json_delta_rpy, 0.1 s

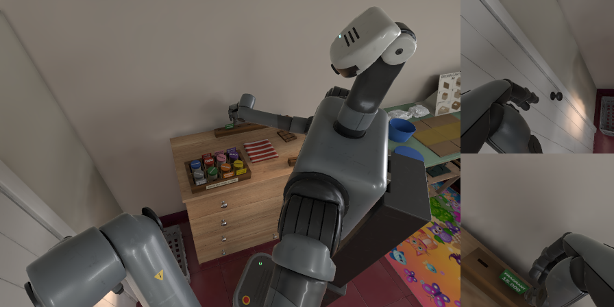R 558 -496 100, 4 -3 -100, 75 -66 6, 14, tips 17 32 124, 25 62 124, 6 62 124, -13 40 67. L 397 457 457, 0 0 -100, -100 0 0, 96, tips 17 13 122, 29 -106 123, 6 -107 125, -18 -107 121. Base. Camera 116 473 920, 30 -63 -72, -89 -45 2

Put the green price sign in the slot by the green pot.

{"right": {"position": {"x": 3.8, "y": 1.8, "z": -4.9}, "grip": 0.25, "thumb": {"thumb_x": 0.0, "thumb_y": -1.2, "thumb_z": 0.4}, "index": {"index_x": 0.5, "index_y": 1.5, "index_z": 0.0}, "middle": {"middle_x": 0.0, "middle_y": 1.5, "middle_z": 0.0}}}
